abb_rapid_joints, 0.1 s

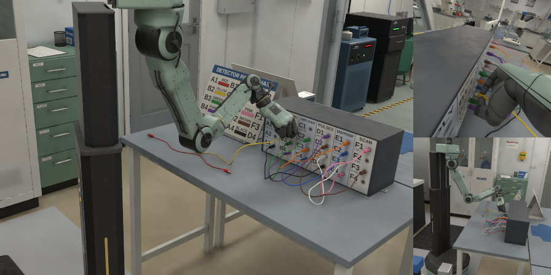R joints -30 21 99 -41 -101 92, 650 170 127, 36 13 -93, 35 -94 0, 1, tips 23 41 129, 25 67 131, 8 54 76, -13 51 68. Torso joints 708. Base. Camera -266 -1411 831, 32 87 -37, 95 -32 4
MoveAbsJ [-30.2,20.8,98.8,-41.1,-101.1,92.0], vmax, fine, tool0;
g_MoveTo 0.9;
Set_thumb [23.2,40.7,128.7];
Set_index [24.8,67.2,130.8];
Set_middle [8.0,54.4,75.9];
Set_ring [-13.4,51.4,67.6];
Set_torso [708.1];
Set_base [0.0,0.0,0.0];

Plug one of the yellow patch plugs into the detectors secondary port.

g_MoveTo 0.3;
Set_thumb [24.6,44.8,127.3];
Set_index [25.5,62.7,128.3];
Set_middle [8.0,53.4,77.6];
Set_ring [-13.4,51.4,68.2];
